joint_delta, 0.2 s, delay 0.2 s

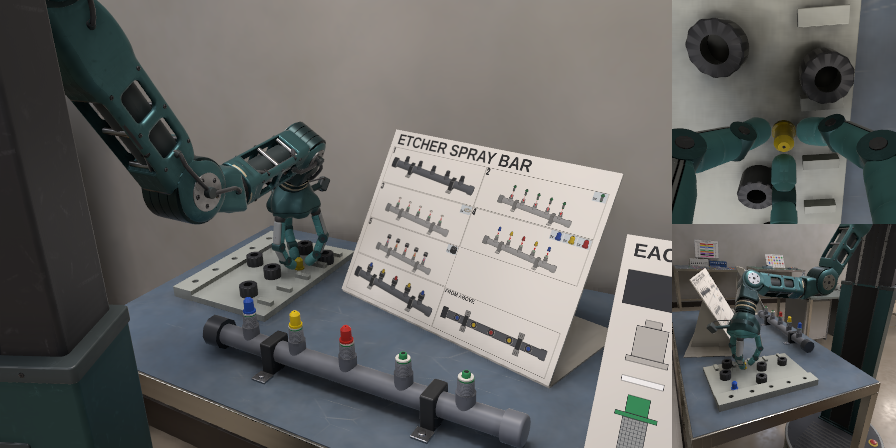R joints 26 22 73 34 -75 119, 521 -154 35, 0 0 -100, -85 -52 1, 22, tips 0 -20 152, 17 10 152, -17 10 152. Torso joints 743. Base. Camera -610 -416 556, 92 15 -37, 14 -99 -6

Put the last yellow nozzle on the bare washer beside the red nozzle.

R500499498501503498491t500505500i496497500m504498500 B500500500
